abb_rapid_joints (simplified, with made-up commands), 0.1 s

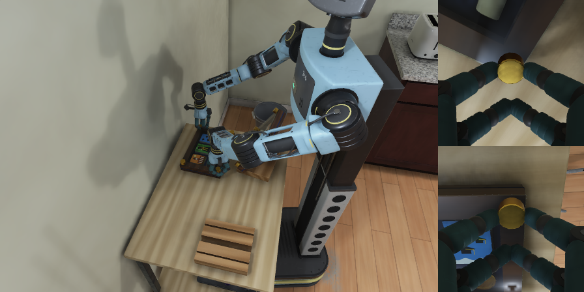R joints 25 36 -35 61 47 -74 115, 462 -366 59, -5 2 -100, -31 -95 0, 17, tips 18 -16 130, 19 17 131, -19 5 126, -19 -5 126. L joints 58 -9 -113 52 -109 62 -97, 389 -59 59, -1 6 -100, -99 -16 0, 17, tips 19 16 129, 19 -17 131, -19 -5 125, -19 5 125. Torso joints 889. Base. Camera 386 748 1089, 0 -68 -73, -100 2 -2
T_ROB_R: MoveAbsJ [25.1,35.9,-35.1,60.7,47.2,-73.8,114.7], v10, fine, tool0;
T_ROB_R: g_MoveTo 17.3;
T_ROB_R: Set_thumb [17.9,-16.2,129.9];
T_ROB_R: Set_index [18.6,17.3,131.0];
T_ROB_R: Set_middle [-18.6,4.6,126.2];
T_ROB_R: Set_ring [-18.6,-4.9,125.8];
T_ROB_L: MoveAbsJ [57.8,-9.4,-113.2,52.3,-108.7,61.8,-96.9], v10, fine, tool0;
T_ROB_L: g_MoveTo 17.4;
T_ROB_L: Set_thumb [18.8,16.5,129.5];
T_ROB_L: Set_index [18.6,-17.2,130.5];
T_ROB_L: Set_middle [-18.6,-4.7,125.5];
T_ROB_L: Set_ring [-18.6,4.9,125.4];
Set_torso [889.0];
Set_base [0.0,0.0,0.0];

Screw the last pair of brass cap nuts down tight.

T_ROB_R: MoveAbsJ [24.5,35.2,-33.4,61.1,46.1,-74.3,123.4], v80, fine, tool0;
T_ROB_R: g_MoveTo 2.5;
T_ROB_R: Set_thumb [18.5,13.1,113.5];
T_ROB_R: Set_index [18.6,-26.1,100.0];
T_ROB_R: Set_middle [-18.6,-24.4,103.7];
T_ROB_R: Set_ring [-18.6,23.5,104.4];
T_ROB_L: MoveAbsJ [58.2,-9.8,-113.8,51.8,-108.0,61.3,-106.0], v30, fine, tool0;
T_ROB_L: g_MoveTo 2.7;
T_ROB_L: Set_thumb [18.8,-14.4,112.5];
T_ROB_L: Set_index [18.6,27.8,97.5];
T_ROB_L: Set_middle [-18.6,25.3,102.5];
T_ROB_L: Set_ring [-18.6,-25.0,102.5];
Set_base [0.0,-0.1,0.0];
